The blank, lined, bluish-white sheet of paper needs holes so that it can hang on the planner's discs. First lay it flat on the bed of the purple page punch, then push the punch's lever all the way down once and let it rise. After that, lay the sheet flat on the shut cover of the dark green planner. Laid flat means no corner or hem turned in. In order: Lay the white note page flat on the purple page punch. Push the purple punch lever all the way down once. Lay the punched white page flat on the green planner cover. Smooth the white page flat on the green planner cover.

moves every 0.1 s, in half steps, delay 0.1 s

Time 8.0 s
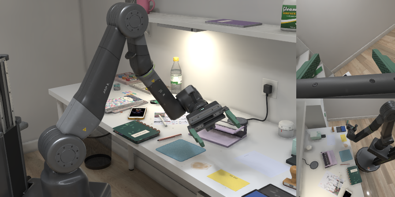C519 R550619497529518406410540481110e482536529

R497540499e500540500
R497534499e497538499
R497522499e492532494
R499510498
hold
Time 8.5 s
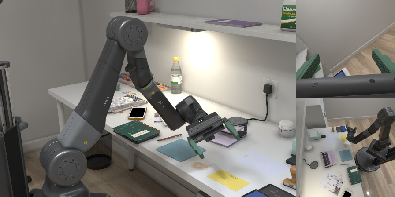C519 R550627497529518406410540481110e481546528

hold
R497500499
hold
hold
R501502504503492501500
R507504508506484504500
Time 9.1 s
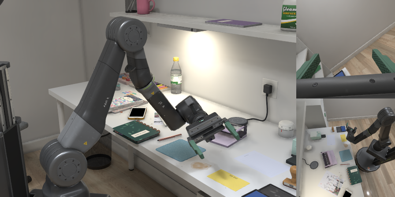C519 R550627497529519406410540480110e481546528

R508504510506480506500
R511506513506476504500
R514506517504472505500
R517508520502468508500
R520508521503466510500
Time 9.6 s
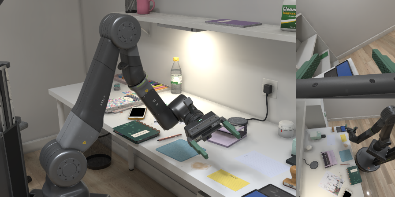C519 R553629502548524416415536462110e477543526

R518508522506464511460
R518508522506464511460
R518508522506466511460
R517510520506466513500
R518508522506466513460
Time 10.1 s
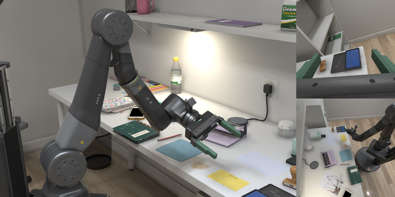C519 R558632508570534436428530437096e471539520

R518508522504466511460
R518508523502466512460
R518508523502466512471
R518508522502466512500
R516510522502466514500
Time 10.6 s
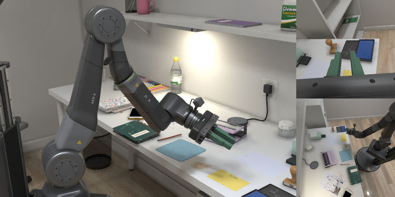C519 R564634515581544462448524418018e467536513

R516508522503468516500
R518506522502468518500
R518508522502468518500
R516508522500468519500
R516506522499468517500
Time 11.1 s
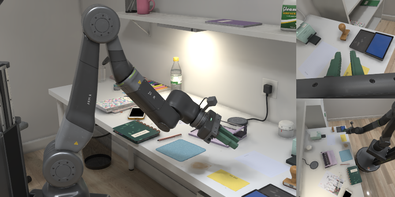C519 R568637521581557487472518406018e465535507

R516506522499468517500
R516508522497468518500
R517508526496468514500
R517508526496468512500
R518510528493466511500
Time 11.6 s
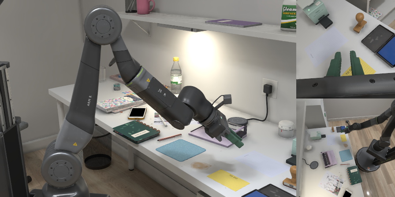C519 R573639528572569508499513401018e467536504

R521508531492466507500
R521510533494464502500
R522512535493464498500
R523514537492464496500
R526514542492464496500
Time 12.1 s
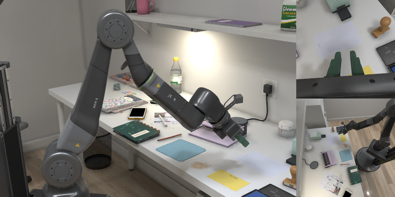C519 R579643537564573526531506405018e475539506

R533522548493466498500
R537526555493468498500
R534526552495476497500
R526522542497486499500
R514512525
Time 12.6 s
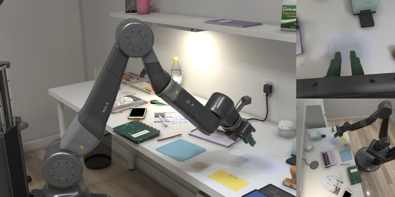C519 R587650550556573538556500417018e488546509

hold
hold
hold
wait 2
R497496499
R497496497
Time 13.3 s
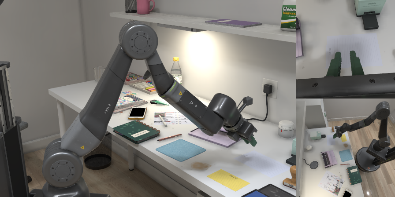C519 R589651552556573538557500418018e490548511

hold
hold
hold
R500516494
R504534488
R507552483
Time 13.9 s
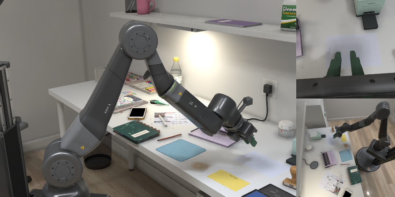C519 R589652552556573538557500418018e491548511

R508560480
R506560485500502500500
R503552491
R501538496
R499524498500500500500
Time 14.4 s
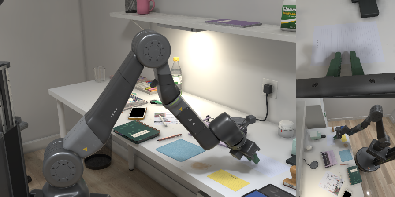C519 R591667548556573538556500417018e500556515

R497512499
hold
hold
R497502499498500501495
hold
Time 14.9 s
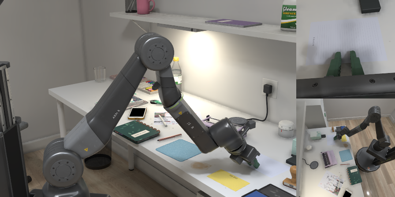C519 R591670548556573539556500417018e502557516

hold
hold
R498502501501500502496
hold
R499502498500500500497
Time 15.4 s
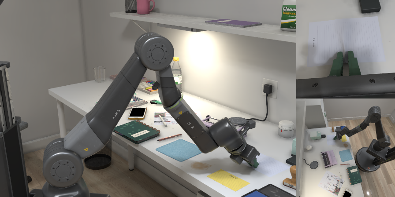C519 R591670548556573538556500417010e502557516

hold
R498502501500500500497
hold
hold
hold
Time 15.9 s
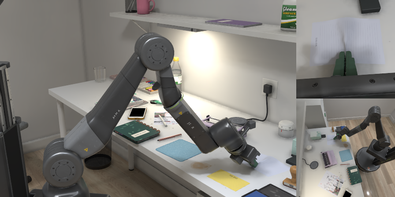C519 R591670548556573539556500417001e502557516

R497500499
R497484499500500500505
R498466501
R498444501
R496434501502500499500
R486428509501498497500
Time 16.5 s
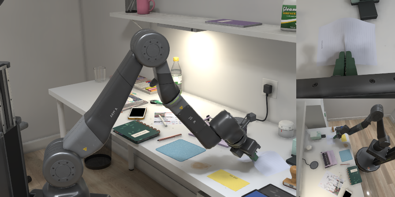C519 R591662548556573538556500417001e498554513

R473428521503496497500
R454442540502492499500
R438462556501490502500
R429482565499490503500
R425496567497488503500
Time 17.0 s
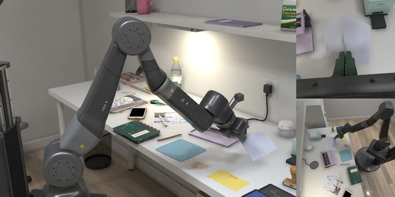C519 R580648558554573542561500421001e485545512

R423502567497488503500
R423500567499488503500
R424500569499488503500
R424502569497488503500
R423502567497488503500
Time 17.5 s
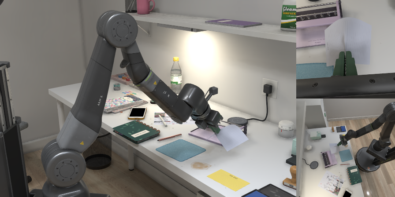C519 R559648576548575546569500428001e475541518

R428500564499488503500
R443500550501490502500
R459500535501492502500
R478500518
hold
